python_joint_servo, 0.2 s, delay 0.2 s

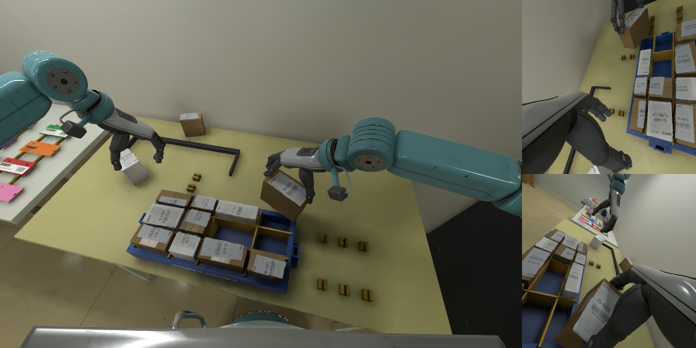R joints 68 44 -77 118 60 -52 25, 427 -59 183, -3 13 -99, 62 78 8, 96, tips 15 -16 121, 21 108 123, 4 107 125. L joints 68 57 -57 99 81 -84 -14, 469 309 217, -22 26 -94, -60 72 34, 74, tips 15 -2 125, 21 -91 125, 4 -91 125. Torso joints 361. Base. Head 1 52. Camera 126 1 610, 62 1 -79, 2 -100 0
right.servo_j([1.190, 0.769, -1.346, 2.062, 1.041, -0.913, 0.428])
right.gripper.move(0.096)
right.move_thumb(0.015, -0.016, 0.121)
right.move_index(0.021, 0.108, 0.123)
right.move_middle(0.004, 0.107, 0.125)
left.servo_j([1.179, 1.001, -0.999, 1.722, 1.414, -1.473, -0.249])
left.gripper.move(0.074)
left.move_thumb(0.015, -0.002, 0.125)
left.move_index(0.021, -0.091, 0.125)
left.move_middle(0.004, -0.091, 0.125)
torso.move(0.361)
base.move(0.000, 0.000, 0.000)
head.move(0.017, 0.906)

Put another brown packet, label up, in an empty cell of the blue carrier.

right.servo_j([1.240, 0.537, -1.381, 2.002, 1.168, -0.934, 0.266])
right.gripper.move(0.094)
right.move_thumb(0.013, -0.006, 0.123)
right.move_index(0.020, 0.094, 0.127)
right.move_middle(0.004, 0.099, 0.126)
left.servo_j([1.178, 1.001, -0.998, 1.722, 1.414, -1.472, -0.249])
left.move_middle(0.004, -0.092, 0.125)
head.move(0.015, 0.907)
